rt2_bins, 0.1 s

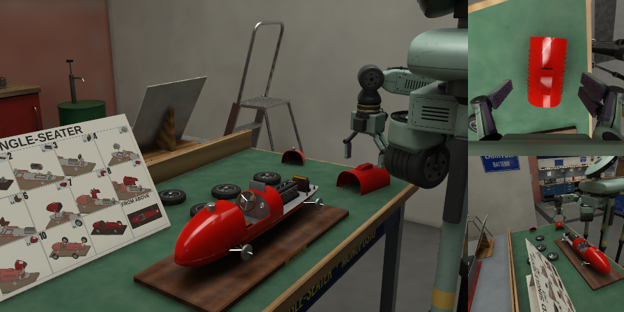R 426 -193 77, 0 0 -100, -97 24 0, 113. Base. Camera -89 1119 508, 58 -76 -29, -80 -60 -1

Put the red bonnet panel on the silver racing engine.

0 129 129 118 128 128 128 14 128 128 128
